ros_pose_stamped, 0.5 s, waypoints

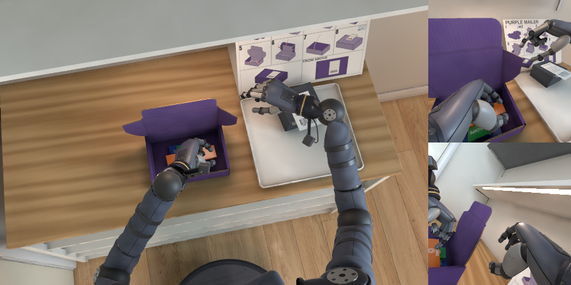R 610 -188 988, 32 63 -70, 49 52 70, 29, tips 15 16 124, 15 77 125, 6 43 74, -10 40 66, -22 39 60. L 514 -50 904, -5 -58 -81, -100 8 0, 12, tips 15 -28 125, 15 -66 125, 6 -43 74, -10 -40 66, -22 -39 60. Base. Camera 152 39 2115, 31 -9 -95, -25 -97 1
right_pose: {position: {x: 0.6097, y: -0.1880, z: 0.9878}, orientation: {x: 0.303, y: 0.871, z: 0.382, w: 0.053}}
right_gripper: {position: 0.0290}
right_thumb: {thumb_x: 0.0150, thumb_y: 0.0163, thumb_z: 0.1241}
right_index: {index_x: 0.0150, index_y: 0.0771, index_z: 0.1252}
right_middle: {middle_x: 0.0062, middle_y: 0.0434, middle_z: 0.0743}
right_ring: {ring_x: -0.0098, ring_y: 0.0403, ring_z: 0.0661}
right_little: {little_x: -0.0215, little_y: 0.0391, little_z: 0.0596}
left_pose: {position: {x: 0.5135, y: -0.0499, z: 0.9039}, orientation: {x: 0.646, y: -0.699, z: 0.208, w: 0.225}}
left_gripper: {position: 0.0121}
left_thumb: {thumb_x: 0.0154, thumb_y: -0.0276, thumb_z: 0.1246}
left_index: {index_x: 0.0152, index_y: -0.0658, index_z: 0.1253}
left_middle: {middle_x: 0.0065, middle_y: -0.0435, middle_z: 0.0744}
left_ring: {ring_x: -0.0099, ring_y: -0.0401, ring_z: 0.0664}
left_little: {little_x: -0.0217, little_y: -0.0389, little_z: 0.0598}
base: {forward: 0.0000, left: 0.0000, turn_left: 0.000}

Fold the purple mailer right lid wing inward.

right_pose: {position: {x: 0.6072, y: -0.1717, z: 1.0282}, orientation: {x: 0.166, y: 0.913, z: 0.315, w: 0.197}}
right_gripper: {position: 0.0289}
right_thumb: {thumb_x: 0.0147, thumb_y: 0.0162, thumb_z: 0.1240}
right_index: {index_x: 0.0152, index_y: 0.0775, index_z: 0.1252}
right_middle: {middle_x: 0.0062, middle_y: 0.0435, middle_z: 0.0738}
right_ring: {ring_x: -0.0098, ring_y: 0.0403, ring_z: 0.0663}
right_little: {little_x: -0.0209, little_y: 0.0391, little_z: 0.0589}
left_pose: {position: {x: 0.5079, y: -0.0931, z: 0.8935}, orientation: {x: 0.614, y: -0.669, z: 0.282, w: 0.309}}
left_gripper: {position: 0.0125}
left_thumb: {thumb_x: 0.0155, thumb_y: -0.0273, thumb_z: 0.1247}
left_index: {index_x: 0.0150, index_y: -0.0663, index_z: 0.1253}
left_middle: {middle_x: 0.0066, middle_y: -0.0435, middle_z: 0.0735}
left_ring: {ring_x: -0.0100, ring_y: -0.0401, ring_z: 0.0657}
left_little: {little_x: -0.0215, little_y: -0.0389, little_z: 0.0599}
base: {forward: -0.0002, left: 0.0000, turn_left: 0.000}
